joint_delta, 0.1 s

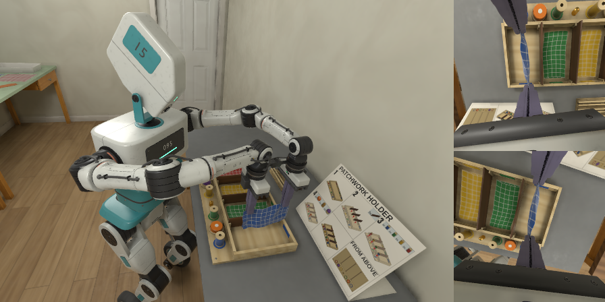R joints 110 1 -102 68 113 -87 18, 486 41 169, 0 0 -100, 73 -68 0, 2. L joints 104 19 -99 58 104 -93 -94, 588 150 169, 0 0 -100, -73 68 0, 2. Torso joints 321. Base. Camera 663 -553 803, -37 76 -53, 88 48 7

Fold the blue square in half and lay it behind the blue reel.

R500499500499500499501499 L500503501503500501500501 B500500469
